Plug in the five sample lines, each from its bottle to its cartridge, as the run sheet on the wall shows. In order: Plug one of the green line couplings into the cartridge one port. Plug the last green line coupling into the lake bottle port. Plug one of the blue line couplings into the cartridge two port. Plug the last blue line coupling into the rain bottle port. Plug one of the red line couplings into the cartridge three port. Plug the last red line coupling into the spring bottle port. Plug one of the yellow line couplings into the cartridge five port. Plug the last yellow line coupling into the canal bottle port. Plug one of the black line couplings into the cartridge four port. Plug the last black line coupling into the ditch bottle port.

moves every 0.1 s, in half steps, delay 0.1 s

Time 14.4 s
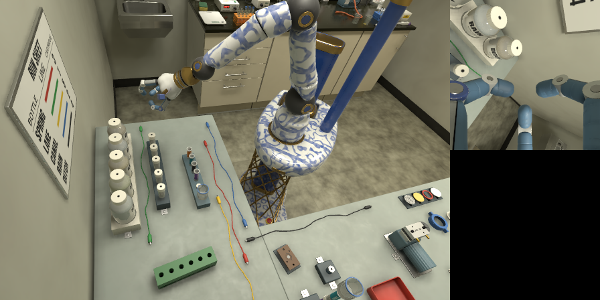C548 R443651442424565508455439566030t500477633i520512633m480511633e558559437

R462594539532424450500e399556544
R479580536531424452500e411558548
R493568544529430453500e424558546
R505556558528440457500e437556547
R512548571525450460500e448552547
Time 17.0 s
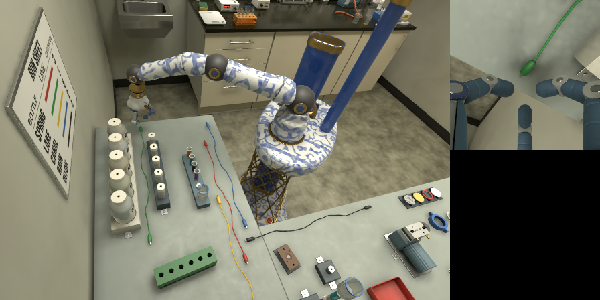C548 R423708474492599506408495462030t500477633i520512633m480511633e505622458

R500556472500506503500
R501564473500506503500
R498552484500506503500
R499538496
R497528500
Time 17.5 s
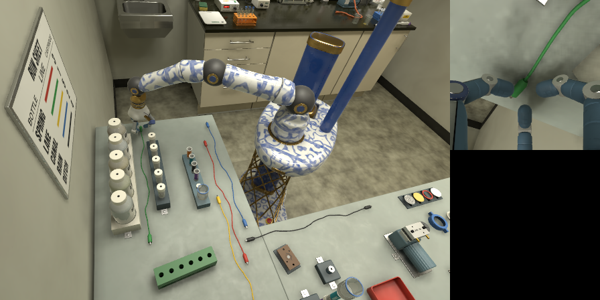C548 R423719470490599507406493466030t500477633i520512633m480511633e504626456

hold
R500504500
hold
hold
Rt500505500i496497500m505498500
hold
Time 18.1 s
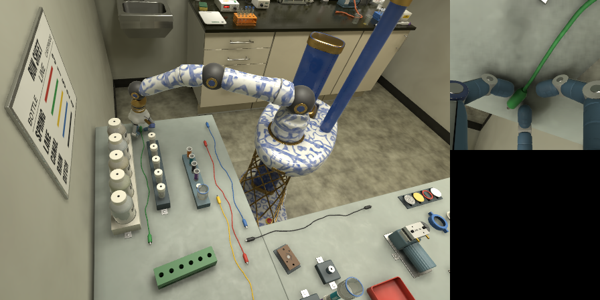C548 R423723470490599507406493466030t500477633i520512633m480511633e504630456

Rt500504500i496497500m505497500
Rt500504500i495497500m504497500
Rt500504500m504497500
Rt500504500i495497500m505497500
Rt500499500i495497500m500500499
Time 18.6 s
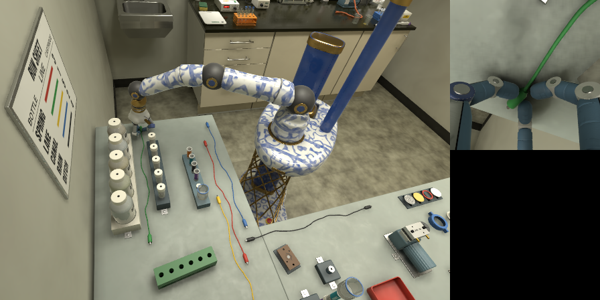C548 R423723470490599507406493466015t500484633i513508633m487508633e504630456

Ri495497500
Ri495497500
Ri495497500
Rt500502499i499499498m501499499
Rt500504498i497498497m504497498
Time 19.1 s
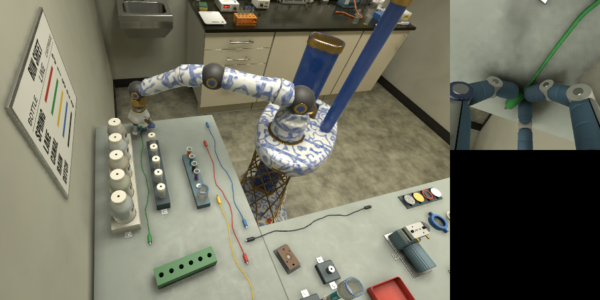C548 R423723470490599507406493466011t500483633i507504633m487508632e504630456

Rt500505498i497498497m505497498
Rm504497498
R500498500i497498498
R500494500t500505497i496498497m504496497
R500486500t500506497m505495497
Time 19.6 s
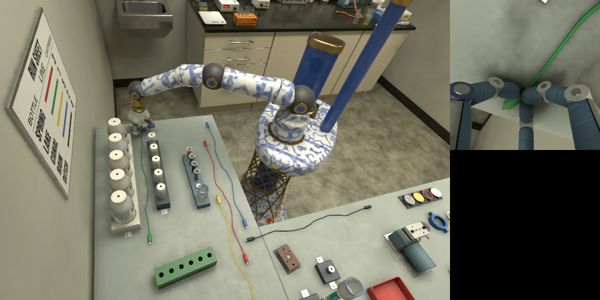C548 R423723470490599507406493466007t500484633i504502631m490508632e504630456

R500474500i496498497
R500464500t500504498i496498498m505496497
R500456500t500504498i495498497m505496496
R500460500t500503502i501501503m502498502
Rt500503502
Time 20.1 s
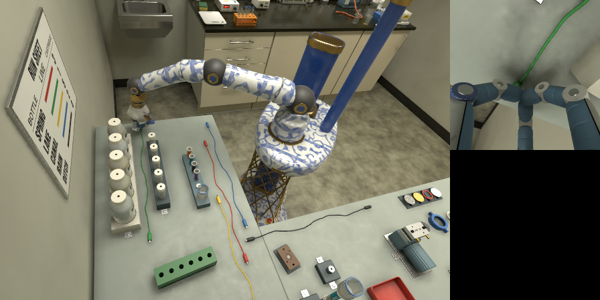C548 R423715470490599507406493466000t500488631i503501630m492505631e505624456

R500494500t500504501m503498501
Rt500506499m505497499
Rt500503498i498499499m503498498
Rt500504497i496498497m505497496
hold
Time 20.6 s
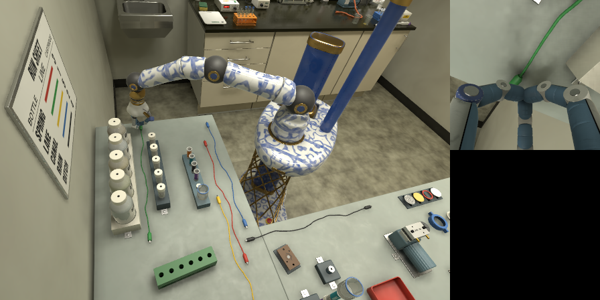C548 R423713470490599507406493466000t500491634i504503633m492504634e505622456

R500508500
R500528500
R500542500i497498498m504498497
R500540500t500503498
R500530500
Rm503498497
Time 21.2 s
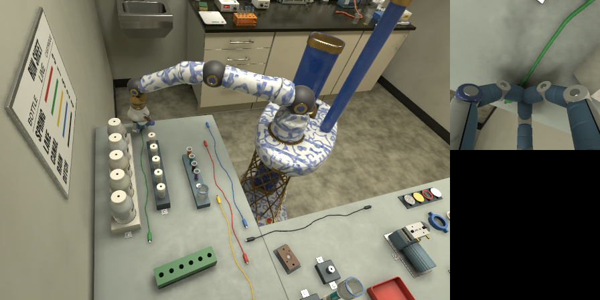C548 R423720470490599507406493466000t500491634i504503633m492504633e504628456

Rt500502498i498498498
hold
Rt500503497i497497497m504497497
Rt500506496i493495495m508496495
Rt500508495i491494493m510494493
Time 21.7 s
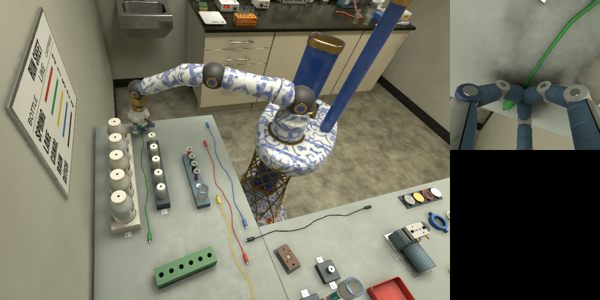C548 R423722470490599507406493466000t500491633i504502632m492504633e504629456

Rt500506495i492495493m509496493
Rt500496498i503501498m499501497
Rt500484501i516509500m486509500
Rt500477502i523513501m480512501
Ri519512502
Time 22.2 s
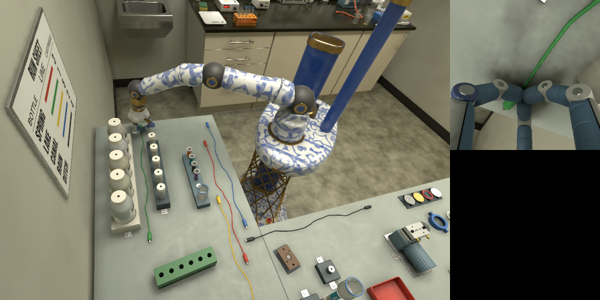C548 R423722470490599507406493466007t500486632i508504631m490505631e504629456

hold
Rm496503500
hold
Rt500501499
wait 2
Ri498499500m501499500
R500496500t500504500i495497500m504498500
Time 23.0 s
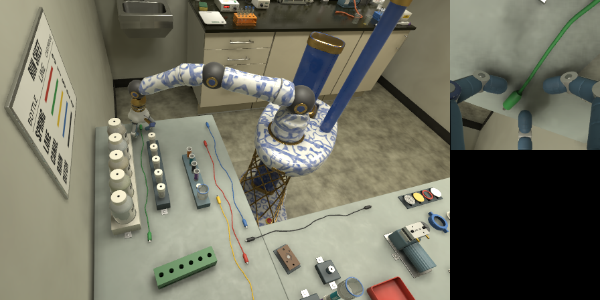C548 R423722470490599507406493466047t500468633i527516633m472516633e504629456

R500484500m504497500
R500470500i495497500m505497500
R501466504t500505500i496498500m505497500
R500466508t500504498i496498498m504498498
R500466511t500511495i488493493m512493493
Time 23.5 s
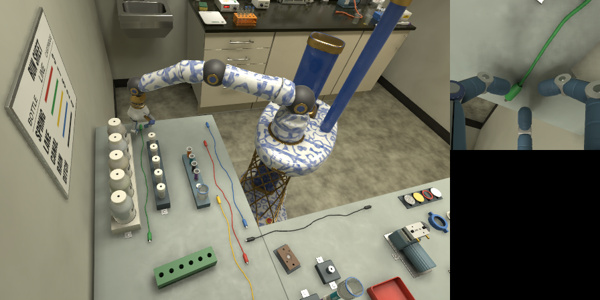C548 R423717470490599507406493466035t500473633i521513633m478513633e504625456

R502466513499500499500t500500499i499499500m501500500
R502466513t500504499i493496497m507496497
R500470511t500497502i505503503m495503503
R501480507t500498502
R500492503m495503503
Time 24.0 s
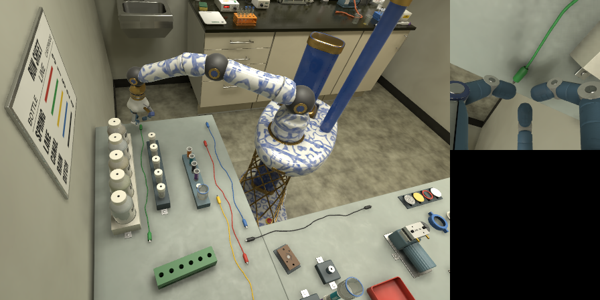C548 R423708473490599506406493466020t500480631i514508630m485509630e505621458

Rt500499501
hold
R500504500
R500532497501502501500
R500560494501504501500
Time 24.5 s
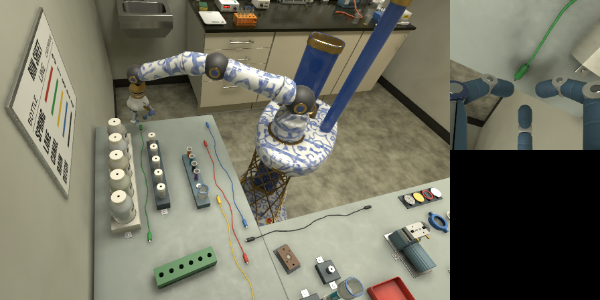C548 R423708473490599506406493466029t500477633i519511632m480511633e506621458

R499566493501506501500
R497552497
R497538500
R497528503
R499514501
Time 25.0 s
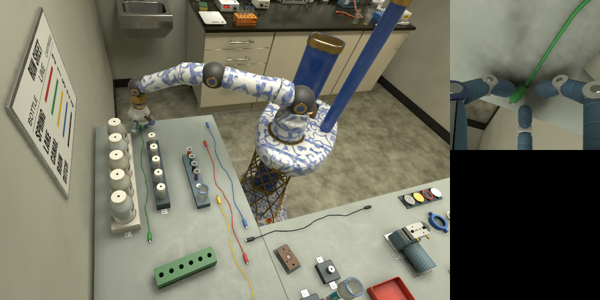C548 R422721473490599507405493469029t500477633i519511632m480511633e504630457

hold
hold
hold
hold
R499502501t500506500i496498501m504497500
R496504501
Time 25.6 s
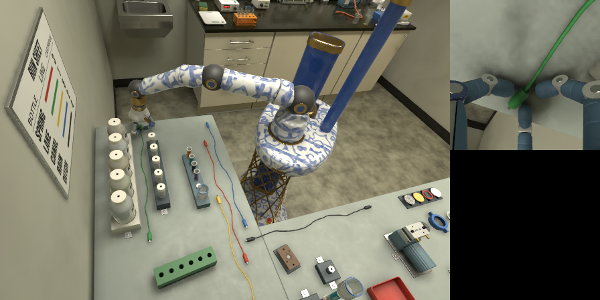C548 R422723473490599507405492469029t500477633i519511632m480511633e504632457

Rt500505500i496497500m504497500
Rt500504500i495497500m505498500
Ri495497500m505498500
Rt500498500i495497500m500500499
Ri495497499m499500499
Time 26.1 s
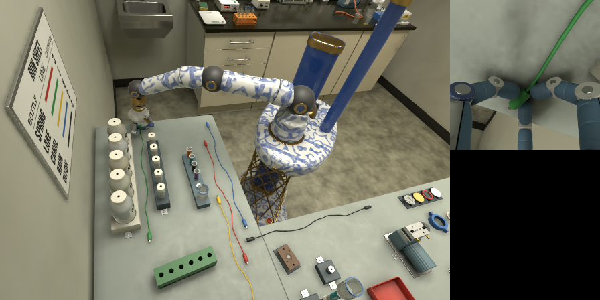C548 R422724473490599507405492469016t500484633i513508633m486509633e504633457

Rt500503498i497498497m504497498
Rt500507497i495497495m508495496
Rt500506498i497498497m506496497
Rt500505498i496497497m505496497
Rt500505497m504496497
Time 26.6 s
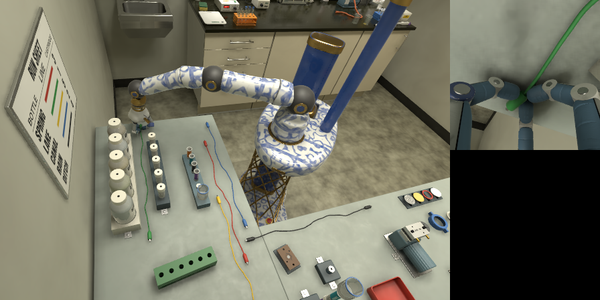C548 R422724473490599507405492469010t500484632i509506631m490508631e504633457

Rt500506497i496496497m505495497
Ri496496497
hold
Rt500506497i495496496m505495496
hold
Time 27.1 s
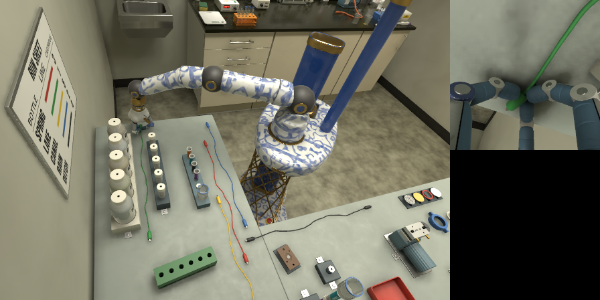C548 R422724473490599507405492469009t500485632i509506631m491508632e504633457

Rt500507497
Ri495496496m505494496
hold
R500496500t500507496i494495495
R500490500
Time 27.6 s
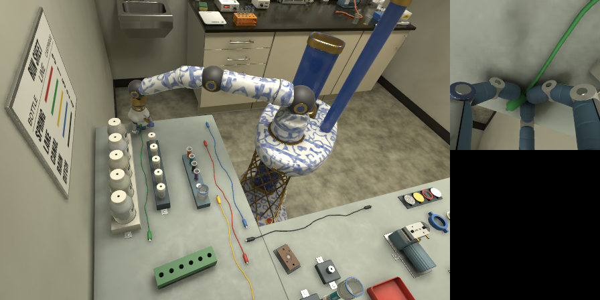C548 R422724473490599507405492469009t500485633i508506631m492508632e504633457

R500480500
R500470500t500508496m506493495
R501458501
R503454500i494494495
R500466500i493494495m506493494
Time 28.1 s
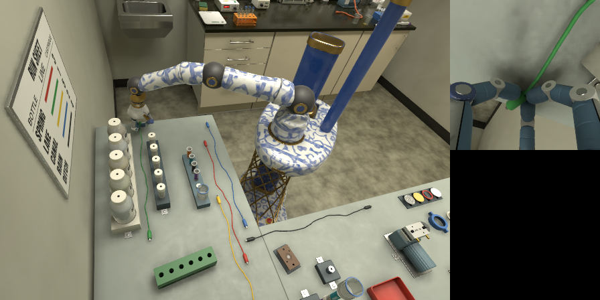C548 R422718473489599507405492469008t500485633i508506631m493508632e504628457

hold
hold
hold
R500522500
R500542500
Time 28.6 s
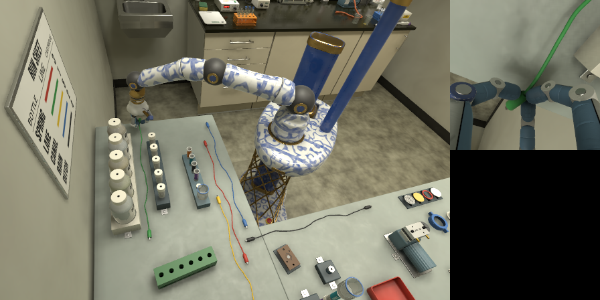C548 R422714473490599507405492469007t500485633i507506631m493508632e504625457

R500546500
R500532500
R503518500
R500506500
hold
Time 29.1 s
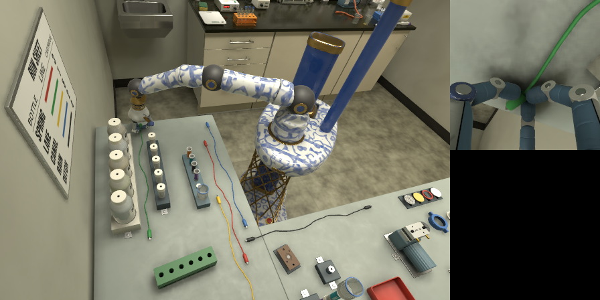C548 R422723473490599507405492469007t500485633i507506631m493508632e504632457

hold
hold
Rt500502497i500498497m500497497
Rt500492500i511505500m489503500
Rt500484501i519509501m481508501
Rt500483502i519509502m480508502
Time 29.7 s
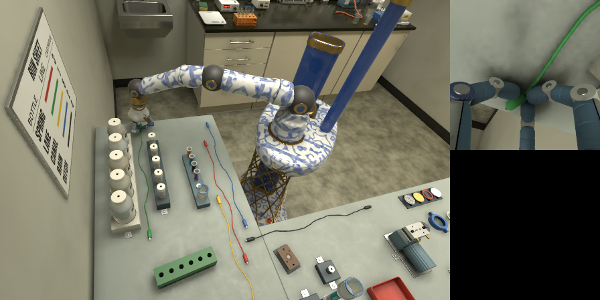C548 R422723473490599507405492469011t500483632i509507630m491509630e504632457

Rt500490501m488505501
Rt500497500i505503501
Rt500500499
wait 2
Rt500505499i496498500m504498500
R500496500
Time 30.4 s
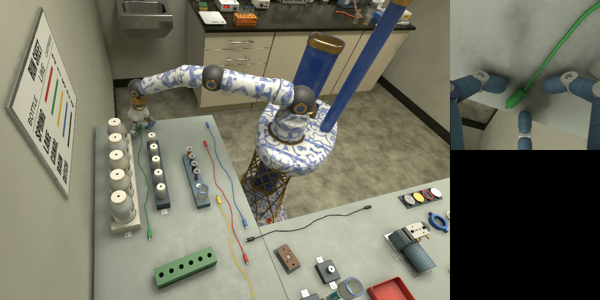C548 R422723473490599507405492469048t500468633i528516633m472516632e504632457

R500484500i495497500m504498500
R500470500t500504500i496497500m504498500
R503462503t500505500i496497500m504498500
R504462507t500503499i497498498m503498498
R504464510t500509496i488493492m512493493
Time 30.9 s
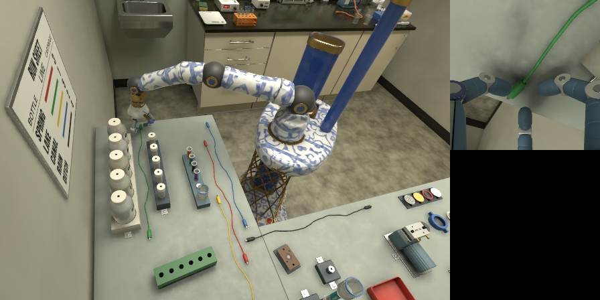C548 R422718473489599507405492469034t500475632i521512633m478513632e504628457

R503464511t500499500i499500500m500499500
R504464510500502500500t500504498i493496497m507496497
R503464508t500497503i505503504m496502504
R503478506t500498502
R500492503
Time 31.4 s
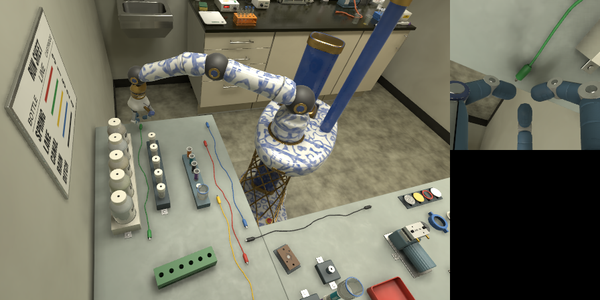C548 R423708476489599507405492470020t500480631i515508630m485509630e506620458

hold
Rm499501500
R501506499
R499532496499504501500
R496560490499508504500
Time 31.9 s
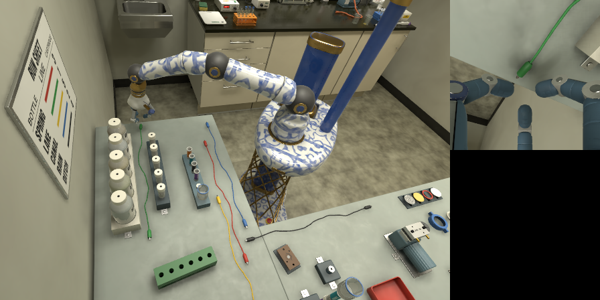C548 R423708476489599507405492470029t500477633i519511633m481511633e506620458

R494564492500510506500
R496554496500508503500
R496540499
R496528501
R497514500
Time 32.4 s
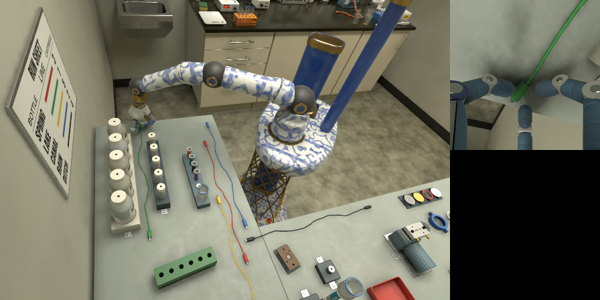C548 R422722475488599508403490476030t500477633i519511633m480511632e504630458

hold
hold
hold
Rt500506500i496498500m504498500
hold
Rt500505500i496497500m504497500
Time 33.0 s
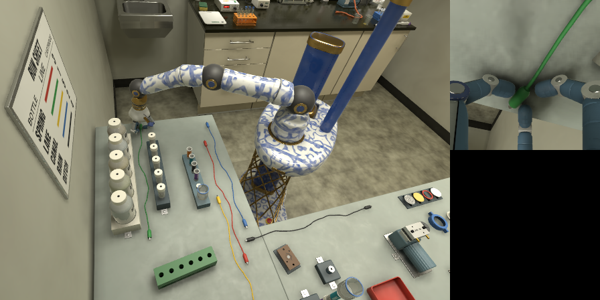C548 R421724475488599508403490476025t500480633i518510633m482511633e504632458

Rt500504500i496497500m504497500
Rt500503500i496497500m504497500
Rt500499500i495498500m502499500
Rt500501499i497499499m503499499
Rt500505497i494497496m506497496
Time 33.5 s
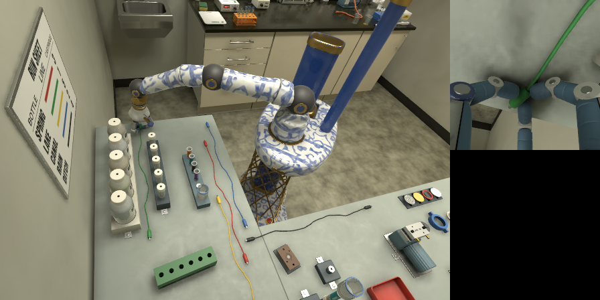C548 R421723475488599508403490476016t500483633i513507633m486508633e504632458

Rt500507496i493495494m508495494
Rt500506497i494496496m506496496
R500498500
R500494500
R500484500t500506497
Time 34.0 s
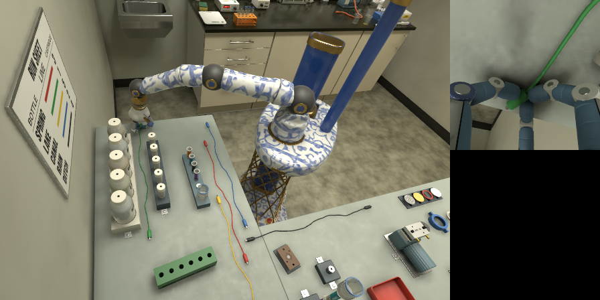C548 R421723475488599508403490476011t500485632i510507631m491508631e504632458

R500474500i495495496m504495496
R500464500
R500456500m505495496
R500460500t500507496i495495496
hold
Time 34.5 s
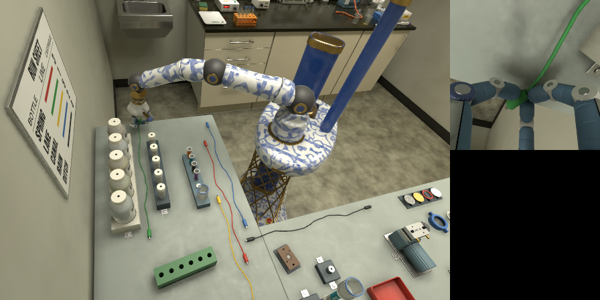C548 R421715475487599508403489476010t500485632i509507631m491508631e504626458

R501496501i494495496m504494496
R500500500
Rm505494495
Rt500507496i494494495
Rt500508496
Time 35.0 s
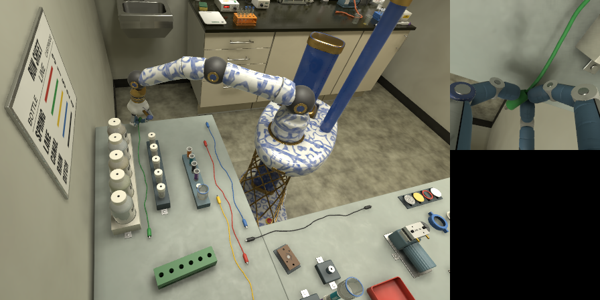C548 R421713475488599508403490476009t500485632i509507631m492508631e505624458

hold
Ri493494495
hold
hold
hold
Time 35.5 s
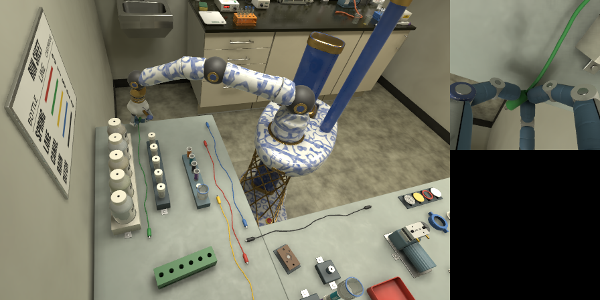C548 R421714475488599508403490476008t500486632i507507631m492509631e505624458

Rt500508496m505492495
hold
hold
hold
hold
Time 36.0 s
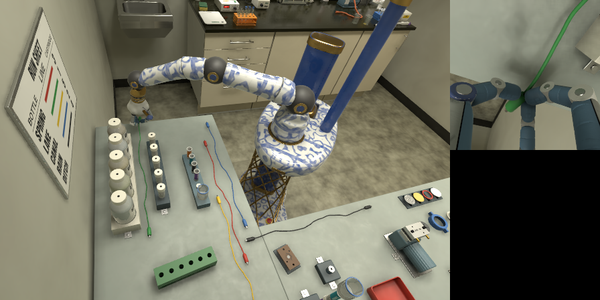C548 R421714475488599508403490476005t500486633i505504629m492509631e505624458

R500520500
R500542500i497498498m504493497
R500546500t500506497i499499500m503494498
R500532500
R500518500t500505497i501500500m501495499
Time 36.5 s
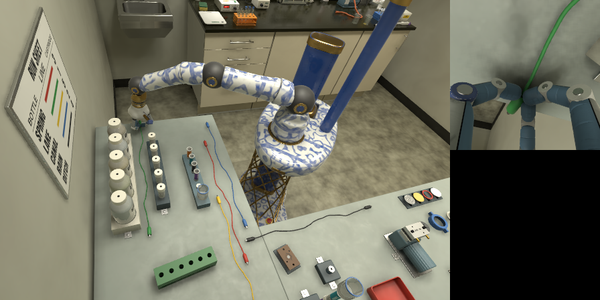C548 R421721475488599508403490476004t500486633i505503630m494508631e504629458

Rt500505497
R500500500i500499500
hold
hold
Rm502496498
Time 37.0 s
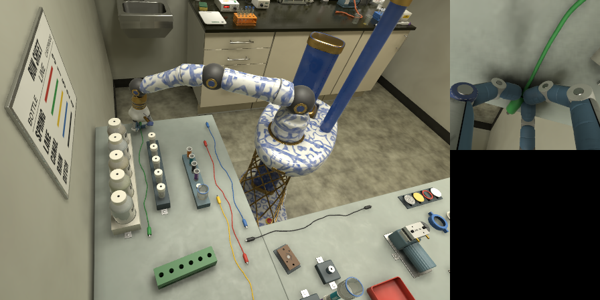C548 R421723475488599508403490476005t500487633i506504630m493509632e504631458

Rt500499498i505503501m496499499
Rt500490501i515508503m487504501
Rt500483500i520511503m481508501
Rt500485500i517509501m484507501
Ri510506500
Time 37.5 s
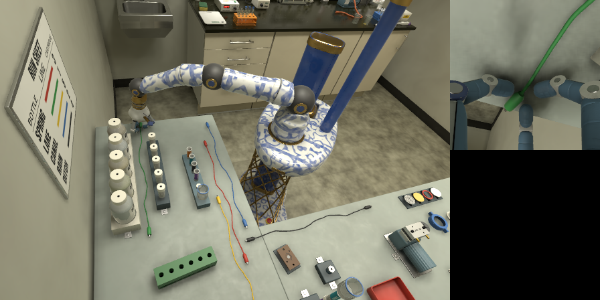C548 R421723475488599508403490476034t500474633i521512633m480513632e504631458

hold
hold
Rm499500500
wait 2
R500498500t500504500i496497500m504498500
R500494500
R500484500i496497500m504498500
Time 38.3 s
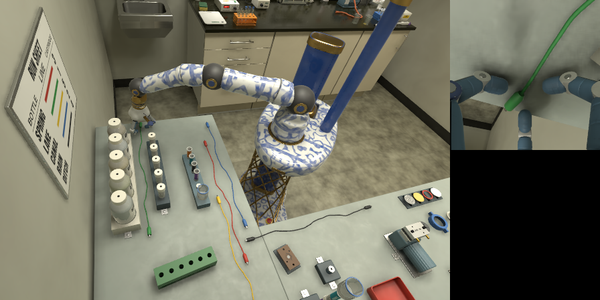C548 R421722475488599508403490476043t500471633i526515633m475515633e504631458

R501472501t500506500i495498500m504497500
R503466503t500503499i497499499m503498499
R503464506t500510495i487493492m512493492
R504466507t500499500i499499500m501500500
R506464508t500505498i491495496m509495496
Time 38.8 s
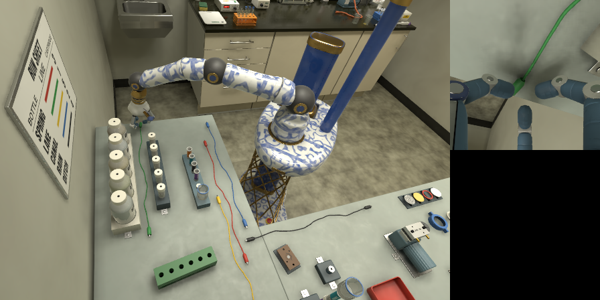C548 R422715476487599508403489476022t500480630i516509629m484509629e505625458

R504464510t500498503i504502504m496502504
R503468508t500499502i504502503
R501478504
R501492501
hold
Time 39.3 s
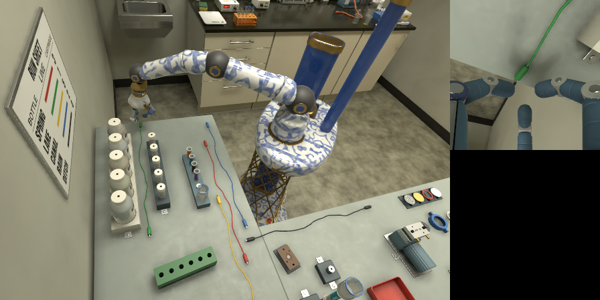C548 R422707477487599508403490476028t500478633i519511633m481511632e506619459

hold
R496534504501504501500
R492566509503504506500
R489574509503504506500
R493558507501504504500
R493540504501502504500
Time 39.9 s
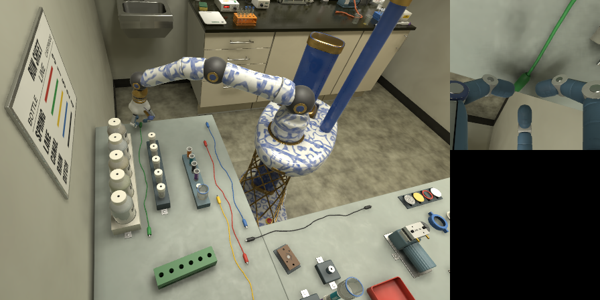C548 R421718479486599509403488478029t500478633i520511633m480511632e505627459

R494528503500500503500
R499516501
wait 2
Rt500498502
Rt500502502i497499500m502499500
R500504497t500504502i495498500m504498500
